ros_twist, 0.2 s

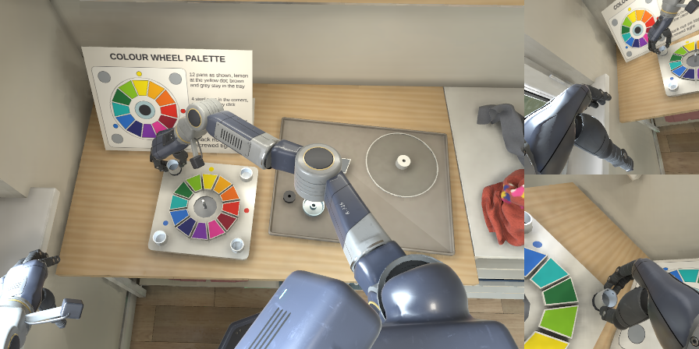R 624 106 809, 0 0 -100, 22 97 0, 26, tips 15 26 124, 24 67 125, 6 67 125, -10 43 56, -22 42 51. L 316 354 1052, 0 0 -100, -100 0 0, 96, tips 15 12 123, 21 -106 124, 4 -106 125, -13 -107 122, -28 -104 102. Base. Camera 70 39 1847, 39 -13 -91, -33 -95 0

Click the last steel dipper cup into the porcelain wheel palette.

right_twist: {linear: {x: -0.002, y: -0.007, z: -0.001}, angular: {x: 0.00, y: 0.00, z: 0.00}}
right_gripper: {position: 0.011}
right_thumb: {thumb_x: 0.000, thumb_y: 0.000, thumb_z: 0.000}
right_index: {index_x: 0.000, index_y: 0.000, index_z: 0.000}
right_middle: {middle_x: 0.000, middle_y: 0.000, middle_z: 0.000}
right_ring: {ring_x: 0.000, ring_y: 0.000, ring_z: 0.000}
right_little: {little_x: 0.000, little_y: 0.000, little_z: 0.000}
left_twist: {linear: {x: 0.000, y: 0.000, z: 0.000}, angular: {x: 0.00, y: 0.00, z: 0.00}}
left_gripper: {position: 0.096}
left_thumb: {thumb_x: 0.000, thumb_y: 0.000, thumb_z: 0.000}
left_index: {index_x: 0.000, index_y: 0.000, index_z: 0.000}
left_middle: {middle_x: 0.000, middle_y: 0.000, middle_z: 0.000}
left_ring: {ring_x: 0.000, ring_y: 0.000, ring_z: 0.000}
left_little: {little_x: 0.000, little_y: 0.000, little_z: 0.000}
cmd_vel: {linear: {x: 0.000, y: 0.000}, angular: {z: 0.00}}
